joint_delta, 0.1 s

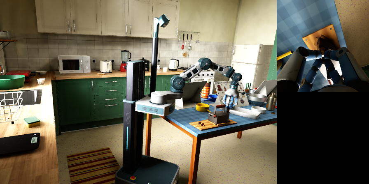R joints -46 22 44 73 7 70 126, 595 289 135, -9 -10 -99, -32 -94 12, 14, tips 0 -15 156, 14 0 156, 0 17 158, -14 0 156. Torso joints 579. Base. Camera 557 -1458 633, -41 88 -24, 90 43 3

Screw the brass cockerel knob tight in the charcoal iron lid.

R446565522463523517685486t500508496i488499494m500484492r511499494 B500500500
